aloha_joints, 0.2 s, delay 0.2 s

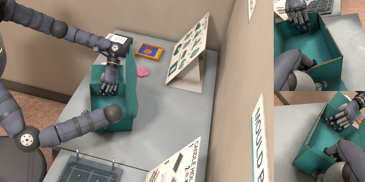R joints 37 37 -26 79 84 -88 -69, 540 -238 795, 0 8 -100, 7 99 8, 6, tips 16 41 122, 20 61 124, 5 62 124, -12 63 121, -27 63 109. L joints 60 12 -60 51 100 -81 -52, 542 8 784, -40 -8 -91, -7 100 -6, 0, tips 15 -38 124, 21 -53 125, 4 -53 125, -12 -53 121, -27 -66 109. Torso joints 630. Base. Camera 375 -1282 1838, 21 76 -62, 98 -18 11
[1.043, 0.218, -1.052, 0.898, 1.741, -1.421, -0.901, 0.00, 0.015, -0.038, 0.124, 0.021, -0.053, 0.125, 0.004, -0.053, 0.125, -0.012, -0.053, 0.121, -0.027, -0.066, 0.109, 0.653, 0.640, -0.446, 1.380, 1.470, -1.543, -1.197, 0.06, 0.016, 0.041, 0.122, 0.020, 0.061, 0.124, 0.005, 0.062, 0.124, -0.012, 0.063, 0.121, -0.027, 0.063, 0.109, 0.630, 0.000, 0.000, 0.000]

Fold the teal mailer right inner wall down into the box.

[1.051, 0.203, -1.052, 0.868, 1.739, -1.426, -0.887, 0.25, 0.015, -0.023, 0.124, 0.021, -0.068, 0.125, 0.004, -0.067, 0.124, -0.012, -0.067, 0.121, -0.026, -0.078, 0.109, 0.672, 0.630, -0.475, 1.374, 1.431, -1.542, -1.185, 0.00, 0.018, 0.065, 0.109, 0.020, 0.046, 0.118, 0.005, 0.057, 0.121, -0.012, 0.058, 0.119, -0.027, 0.060, 0.109, 0.629, 0.000, 0.000, -0.001]
